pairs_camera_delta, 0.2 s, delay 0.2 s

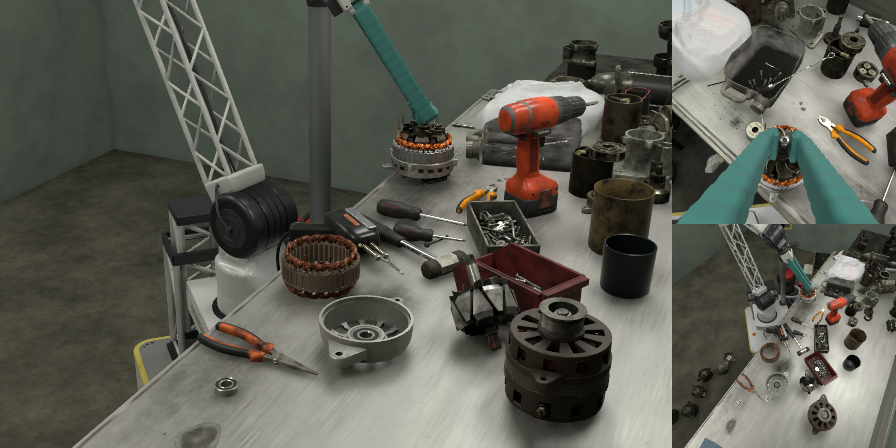R 176 -236 1929, 53 74 41, 15 40 -91, 16. Camera 715, 0 -91 -41

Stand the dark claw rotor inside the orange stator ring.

position x=-1 y=+4 z=+2 rotation rx=-0.3 ry=-0.1 rz=+0.2 grip=-15
